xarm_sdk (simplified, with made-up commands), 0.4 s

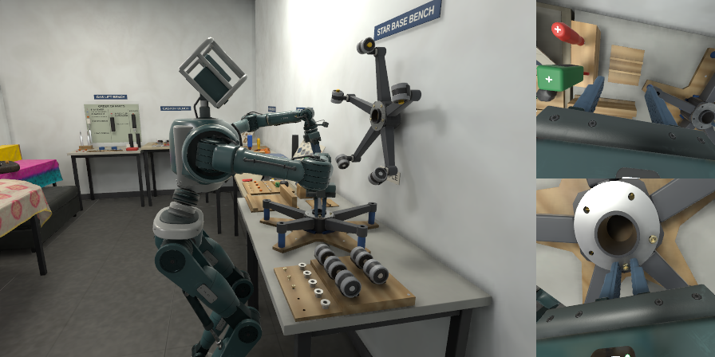R 453 -71 81, 1 0 -100, 96 -29 1, 17. L 569 320 250, 27 -1 -96, -5 -100 0, 66. Base. Camera 53 -1190 500, 17 96 -23, 99 -17 0
right.set_servo_cartesian([453.2, -71.5, 81.4, 179.7, -0.2, 73.2])
right.set_gripper_position(128)
left.set_servo_cartesian([568.6, 319.7, 249.6, 179.9, -15.9, -2.6])
left.set_gripper_position(509)
base.move(0.0, 0.0, 0.0)

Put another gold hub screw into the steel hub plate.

right.set_servo_cartesian([435.2, -104.1, 121.8, 179.7, -0.2, 79.5])
right.set_gripper_position(151)
